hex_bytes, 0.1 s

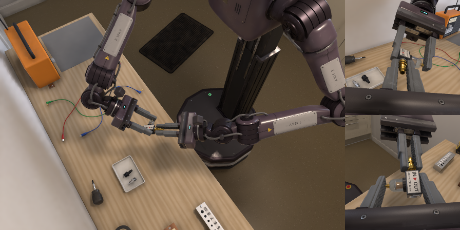R -69 914 437, 87 40 -29, -19 -26 -95, 54. L -37 905 416, -96 25 13, 13 0 99, 13. Camera 1088, 1 89 46, 100 -1 0

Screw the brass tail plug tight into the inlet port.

8008008008008008009818008008007FD7FC80CFFF
